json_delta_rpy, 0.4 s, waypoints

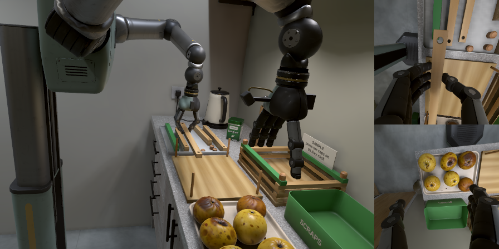R 504 -454 302, 0 0 -100, 0 100 0, 126, tips 0 -75 145, 23 74 147, 0 74 147, -23 74 147. L 433 150 145, -7 -1 -100, 100 2 -7, 16, tips 0 17 145, 23 -16 147, 0 -17 146, -23 -17 147. Base. Camera 198 -934 521, 21 93 -31, 98 -19 8

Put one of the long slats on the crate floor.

{"right": {"position": {"x": 0.0, "y": -0.2, "z": 0.3}, "index": {"index_x": 0.0, "index_y": -0.1, "index_z": 0.0}, "middle": {"middle_x": 0.0, "middle_y": -0.1, "middle_z": 0.0}, "ring": {"ring_x": 0.0, "ring_y": -0.1, "ring_z": 0.0}}, "left": {"position": {"x": -17.9, "y": -85.1, "z": -14.6}, "rotation": {"roll": -0.7, "pitch": 0.0, "yaw": 0.0}, "grip": 0.01, "thumb": {"thumb_x": 0.0, "thumb_y": -25.6, "thumb_z": -13.1}, "index": {"index_x": 0.0, "index_y": 14.1, "index_z": -5.6}, "middle": {"middle_x": 0.0, "middle_y": 13.6, "middle_z": -5.5}, "ring": {"ring_x": 0.0, "ring_y": 14.3, "ring_z": -5.8}}}
